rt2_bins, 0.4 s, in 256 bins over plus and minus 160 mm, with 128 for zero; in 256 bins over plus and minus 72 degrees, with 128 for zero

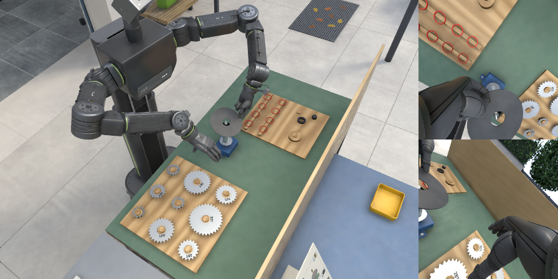R 505 -94 213, 0 0 -100, 90 44 0, 81, tips 13 -10 103, 18 89 104, 3 90 105, -11 90 102, -24 88 86. L 462 142 197, -5 -93 -37, 8 -37 92, 0, tips 19 -56 91, 17 -63 106, 3 -60 104, -8 -27 57, -17 -29 51. Base. Camera 1067 -626 1259, -45 44 -78, 74 67 -4

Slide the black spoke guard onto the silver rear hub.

0 128 128 128 128 128 128 0 128 128 128 128 128 128 128 128 128 128 128 128 128 128 128 128 128 127 128 128 128 254 128 128 128 128 128 128 128 128 128 128 128 128 128 128 128 128 128 128
